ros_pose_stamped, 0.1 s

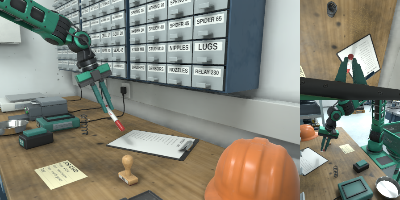R 809 41 143, 33 -14 -94, 93 -13 34, 15. Camera 385 -789 347, 60 78 -18, 79 -61 0
pose: {position: {x: 0.8090, y: 0.0414, z: 0.1431}, orientation: {x: 0.747, y: 0.640, z: 0.080, w: 0.161}}
gripper: {position: 0.0155}

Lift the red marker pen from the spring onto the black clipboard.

pose: {position: {x: 0.8235, y: 0.0198, z: 0.1226}, orientation: {x: 0.701, y: 0.685, z: 0.031, w: 0.194}}
gripper: {position: 0.0000}
